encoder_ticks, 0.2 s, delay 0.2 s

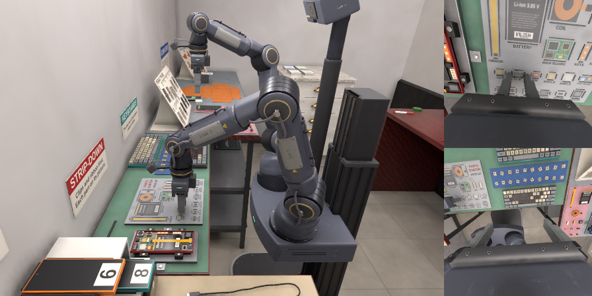R joints -12 11 16 63 -23 114 20, 395 -206 325, 0 0 -100, 0 -100 0, 110. L joints -23 24 -10 104 -18 58 23, 434 148 24, 0 0 -100, -1 -100 0, 26. Torso joints 373. Base. Camera 355 907 604, -5 -90 -44, -100 4 3
1912,2178,2229,2759,1788,3350,2273,110,1790,2326,1936,3226,1841,2711,2315,26,373,0,0,2048

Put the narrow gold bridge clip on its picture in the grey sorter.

1912,2178,2229,2759,1788,3350,2273,110,1795,2293,1936,3216,1842,2751,2296,23,373,0,0,2048
